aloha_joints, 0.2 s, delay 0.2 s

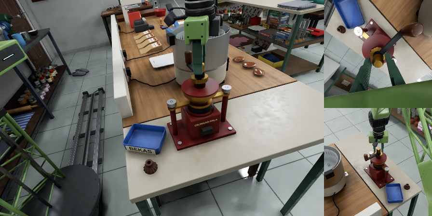R joints 3 48 104 0 28 16, 862 -46 237, 0 0 -100, 33 94 0, 36. Torso joints 875. Base. Camera 788 -480 461, -8 78 -62, 99 0 -13
[0.058, 0.839, 1.811, -0.001, 0.490, 0.282, 0.35, 0.875, 0.000, 0.000, 0.000]

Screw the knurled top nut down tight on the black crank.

[0.058, 0.840, 1.810, 0.002, 0.490, -0.392, 0.35, 0.875, 0.000, 0.000, 0.000]
